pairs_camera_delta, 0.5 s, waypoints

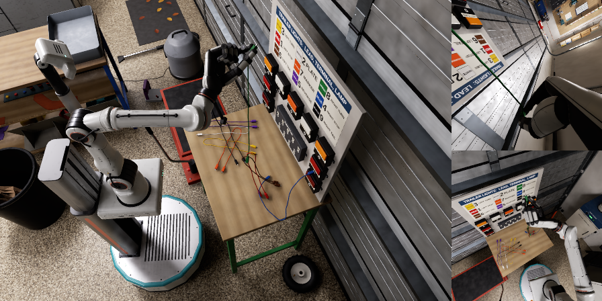R 80 -333 1095, 83 -51 -24, -33 -79 52, 0, tips 22 52 176, 23 81 178, 10 64 89, -14 61 79, -31 60 73. Base. Camera 1564, -5 -53 -85

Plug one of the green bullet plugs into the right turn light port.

position x=-9 y=-4 z=-19 thumb thumb_x=+3 thumb_y=+20 thumb_z=-7 index index_x=+3 index_y=-19 index_z=-7 middle middle_x=+0 middle_y=+0 middle_z=+0 ring ring_x=-1 ring_y=+0 ring_z=+0 little little_x=+1 little_y=+0 little_z=+0
